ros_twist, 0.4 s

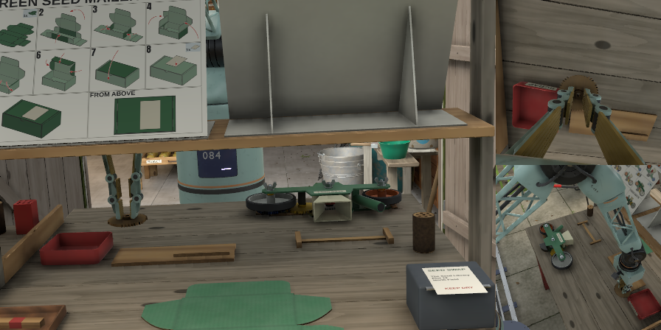R 780 -167 935, 9 1 -100, 0 100 1, 20. Camera 2398 171 1363, -98 -3 -21, -2 100 -5

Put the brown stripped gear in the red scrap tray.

twist: {linear: {x: 0.114, y: -0.173, z: -0.003}, angular: {x: 0.00, y: 0.00, z: 0.00}}
gripper: {position: 0.000}
